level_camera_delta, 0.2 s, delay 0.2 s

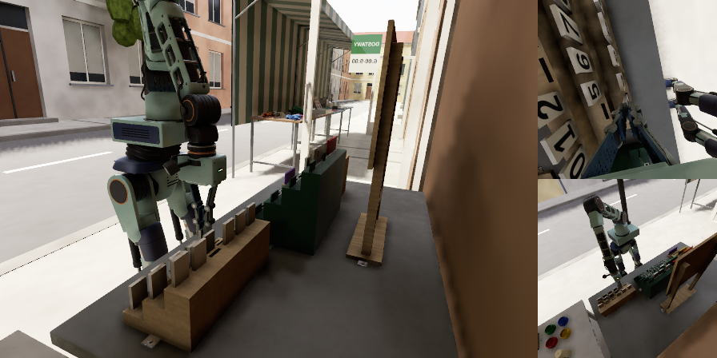R -143 330 667, 1 100 0, -92 1 40, 6. Base. Camera 422, 1 29 96, 100 -4 0

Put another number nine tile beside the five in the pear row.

R542435533500500500494 B500500500
